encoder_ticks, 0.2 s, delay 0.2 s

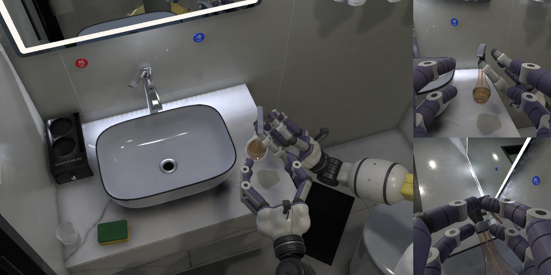R joints 58 27 -91 57 -125 -73 -42, 911 -137 869, 40 63 66, 91 -22 -34, 0, tips 29 -15 230, 29 10 229, -29 26 234, -29 -27 234. L joints 25 8 -57 116 -42 -61 145, 747 -70 882, 97 -23 0, -23 -97 0, 100, tips 29 63 235, 29 -63 234, -29 -63 235, -29 63 235. Torso joints 513. Camera 144 326 2032, 55 -18 -81, -34 -94 -3
2709,2356,1010,2699,629,1220,1569,0,29,-15,230,29,10,229,-29,26,234,-29,-27,234,2333,2142,1397,3368,1571,1351,3701,100,29,63,235,29,-63,234,-29,-63,235,-29,63,235,513

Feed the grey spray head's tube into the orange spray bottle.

2704,2348,1009,2685,627,1212,1572,0,29,-16,230,29,10,229,-29,10,228,-29,-10,229,2333,2143,1397,3368,1570,1352,3701,100,29,63,235,29,-62,235,-29,-63,235,-29,63,235,513
